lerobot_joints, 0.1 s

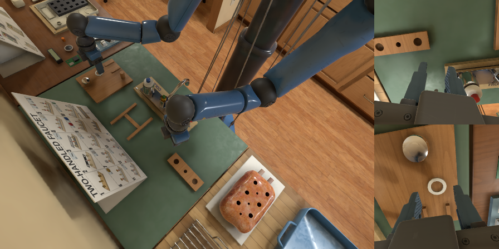R joints 52 15 84 0 -98 -38, 358 -567 939, 0 0 -100, -23 -97 0, 54. L joints -35 25 85 0 -111 1, 489 -71 1037, 0 0 -100, -55 -83 0, 32. Torso joints 830. Base. Camera 715 16 1702, -41 -10 -91, -51 85 13
{"right_j1.pos": 51.6, "right_j2.pos": 14.7, "right_j3.pos": 83.7, "right_j4.pos": -0.2, "right_j5.pos": -98.3, "right_j6.pos": -38.1, "right_grip.pos": 57, "left_j1.pos": -35.0, "left_j2.pos": 25.5, "left_j3.pos": 85.2, "left_j4.pos": 0.1, "left_j5.pos": -110.7, "left_j6.pos": 1.4, "left_grip.pos": 34, "t1.pos": 830.4, "forward.pos": 0.0, "left.pos": 0.0, "turn_left.pos": 0.0}

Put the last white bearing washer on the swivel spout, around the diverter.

{"right_j1.pos": 51.7, "right_j2.pos": 14.8, "right_j3.pos": 79.5, "right_j4.pos": -0.2, "right_j5.pos": -94.3, "right_j6.pos": -38.2, "right_grip.pos": 57, "left_j1.pos": -35.0, "left_j2.pos": 25.5, "left_j3.pos": 85.3, "left_j4.pos": 0.1, "left_j5.pos": -110.7, "left_j6.pos": 1.4, "left_grip.pos": 34, "t1.pos": 830.4, "forward.pos": 0.2, "left.pos": 0.0, "turn_left.pos": 0.0}
